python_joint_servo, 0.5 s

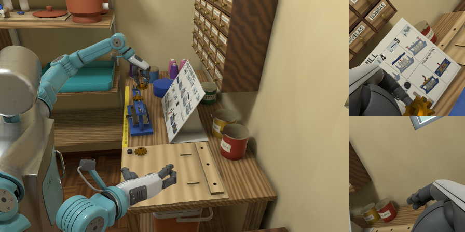R joints 43 35 17 138 75 -91 81, 443 -197 1148, 17 90 -40, 98 -18 2, 96, tips 15 -12 123, 21 106 124, 4 106 125. L joints 111 82 -75 91 97 -77 -8, 505 476 1074, 1 0 -100, -95 31 -1, 10, tips 16 -30 124, 16 -64 125, 6 -45 62. Torso joints 237. Base. Camera 393 -677 1616, 20 82 -54, 98 -22 3
right.servo_j([0.754, 0.614, 0.290, 2.414, 1.315, -1.581, 1.409])
right.gripper.move(0.096)
right.move_thumb(0.015, -0.012, 0.123)
right.move_index(0.021, 0.106, 0.124)
right.move_middle(0.004, 0.106, 0.125)
left.servo_j([1.933, 1.432, -1.317, 1.583, 1.700, -1.348, -0.147])
left.gripper.move(0.010)
left.move_thumb(0.016, -0.030, 0.124)
left.move_index(0.016, -0.064, 0.125)
left.move_middle(0.006, -0.045, 0.062)
torso.move(0.237)
base.move(0.000, 0.000, 0.000)

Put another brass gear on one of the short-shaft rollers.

right.servo_j([0.754, 0.614, 0.291, 2.414, 1.315, -1.581, 1.409])
left.servo_j([1.841, 1.541, -1.327, 1.466, 1.753, -1.280, -0.350])
left.gripper.move(0.000)
left.move_thumb(0.018, -0.045, 0.120)
left.move_index(0.018, -0.050, 0.121)
